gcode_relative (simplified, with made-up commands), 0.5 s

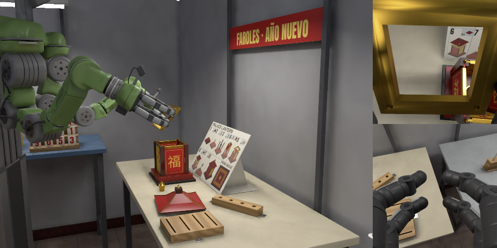R 546 -449 435, 87 0 -50, 0 -100 0, 18, tips 18 -17 147, 18 17 146, -18 17 146, -18 -17 147. L 564 460 301, 68 19 -71, 28 -96 0, 126, tips 18 83 141, 18 -84 140, -18 -84 140, -18 83 141. Base. Camera 520 -1423 576, 8 98 -17, 100 -8 -2

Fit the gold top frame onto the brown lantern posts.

T1 G91 G1 X0.8 Y-1.9 Z-1.0 A0.1 B0.0 C0.0 S17.6
T2 G91 G1 X0.6 Y-1.7 Z0.4
M100 (base) 15.1 -93.8 13.4
